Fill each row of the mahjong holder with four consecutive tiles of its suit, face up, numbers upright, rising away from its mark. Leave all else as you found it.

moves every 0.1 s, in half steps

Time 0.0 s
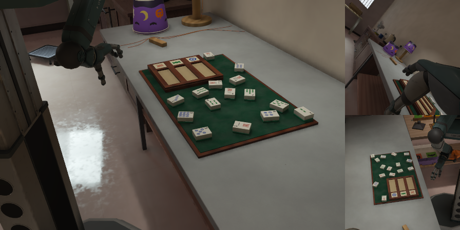C532 R438614517516588545537452580096t515488623i521606624m504606625e446518526

hold
B495500500
B482500500
B468500500
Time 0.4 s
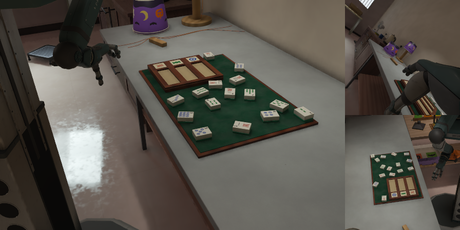C532 R436615517515588545537453580096t515488623i521606624m504606625e443518526

B463500500
B469500500
B484500500
hold
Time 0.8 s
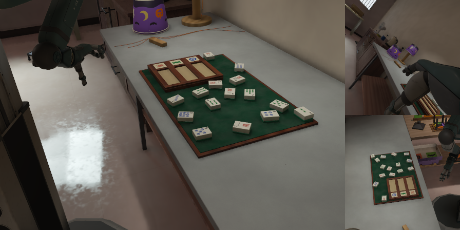C532 R422614518516588545537452580096t515488623i521606624m504606625e431518527

hold
hold
hold
hold
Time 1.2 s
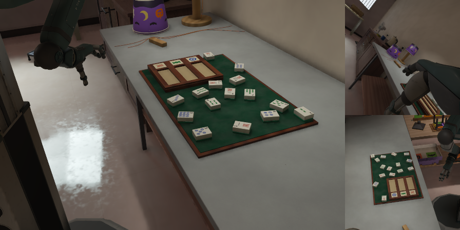C532 R422614518516588545537452580096t515488623i521606624m504606625e431518527

hold
hold
Ri499500500m500495500
Ri497500500m500471496
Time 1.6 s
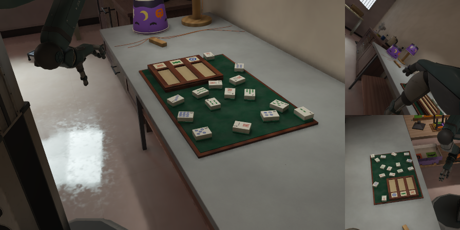C532 R422614518516588545537452580096t515488623i521606624m504603625e431518527

Ri495500500m501447477
Ri495500500m502448460
Rm502469456
hold
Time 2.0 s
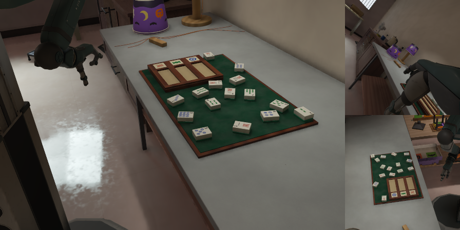C532 R423614518516588545537452580072t515488623i515605624m506544581e431518527

Rm500499489
Rm500500496
hold
Rt500507502i500488502m500499499
Rt500512502i500483502
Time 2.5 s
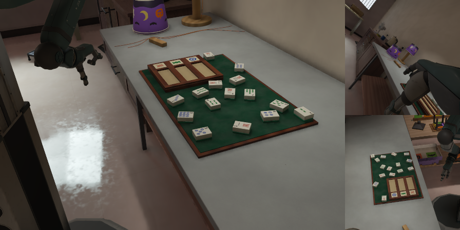C532 R423614518516588545537452580065t515491624i515598625m506544575e431518527

Rt500511501i500485501
Rt500511500i500489500
Rt500509500i500491500
Rt500510500i500496500
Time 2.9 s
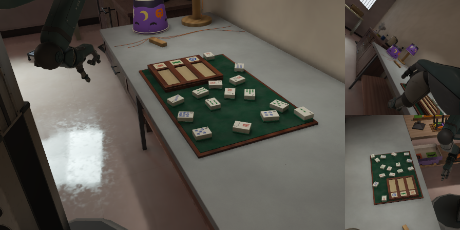C532 R423614518516588545537452580045t515504625i515584626m506543575e431518527

Rt500506500i500501500
Rt500508500i501490499m500500498
Rt500500499i500497500m500500499
Rt500502500i500499500m500500501
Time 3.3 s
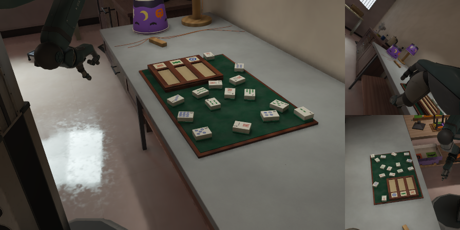C532 R423614518516588545537452580035t515511624i516578625m506543573e431518527

Rt500501500m500500501
R500504500
R500514500e500514500
R500524500e500526500
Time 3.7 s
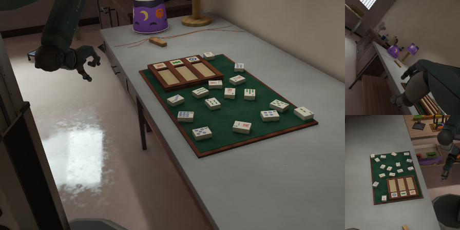C532 R423617518516588545537453580034t515513625i515580626m506543574e431519527

R500534500e500536500
R500542500e500542500
R500552500e499550499
R500552500e499552499
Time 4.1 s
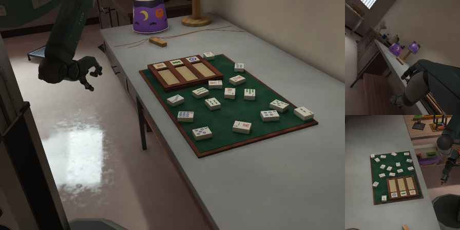C532 R423625518516588545537452580034t515513625i515580626m506543574e431528527

R500548500e499548499
R500544500e500544500
R500542500e500542500
R499540499e500540500
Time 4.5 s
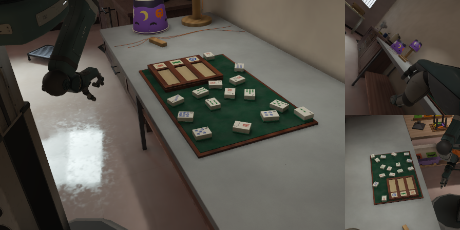C532 R423636518516588545537452580034t515513625i515580626m506543574e431538527

R499536499e500538500
R500538500e500540500
R500542500e500542500
R500540500e500542500
